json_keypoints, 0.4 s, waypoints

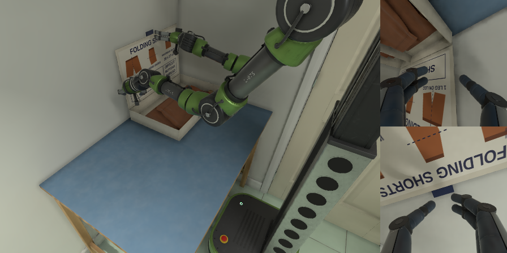R 815 -217 425, 100 2 -2, -2 98 22, 30, tips 0 -24 146, 12 22 146, -12 22 146. L 776 70 226, 56 -47 -68, 66 75 2, 60, tips 0 39 146, 12 -38 146, -12 -38 147. Base. Camera 46 737 822, 39 -66 -65, -85 -52 2
{"right": {"points": [694.7, -219.7, 426.4, 815.0, -241.5, 419.2, 814.2, -193.2, 429.9], "thumb": [0.0, -24.2, 145.7], "index": [11.5, 22.4, 146.5], "middle": [-11.5, 22.4, 146.2]}, "left": {"points": [709.1, 125.8, 307.7, 802.6, 99.6, 226.7, 750.3, 39.7, 224.7], "thumb": [0.0, 39.0, 145.6], "index": [11.5, -37.8, 146.4], "middle": [-11.5, -37.6, 146.5]}, "base": [0.0, 0.0, 0.000]}

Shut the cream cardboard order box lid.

{"right": {"points": [692.4, -219.6, 428.5, 812.7, -241.6, 419.8, 812.0, -192.8, 430.7], "thumb": [0.0, -24.5, 145.4], "index": [11.5, 22.6, 146.6], "middle": [-11.5, 22.8, 146.3]}, "left": {"points": [747.0, 100.8, 294.1, 847.5, 73.0, 222.5, 798.1, 10.1, 222.2], "thumb": [0.0, 39.0, 145.7], "index": [11.5, -37.9, 146.5], "middle": [-11.5, -37.7, 146.7]}}
